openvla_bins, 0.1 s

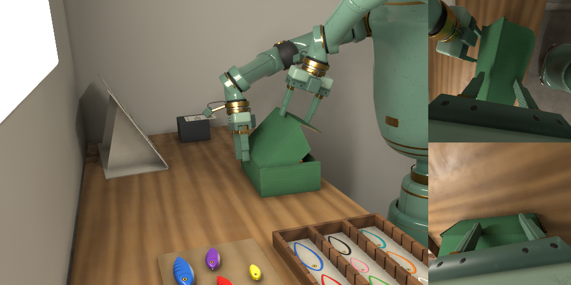R 79 38 1278, 10 99 4, -14 -2 99, 81. L 218 -75 1218, -31 89 33, 94 24 23, 64. Base. Camera 466, -7 -96 -28

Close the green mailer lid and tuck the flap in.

128 128 128 128 128 128 188 127 133 129 128 128 129 127 128 128 128
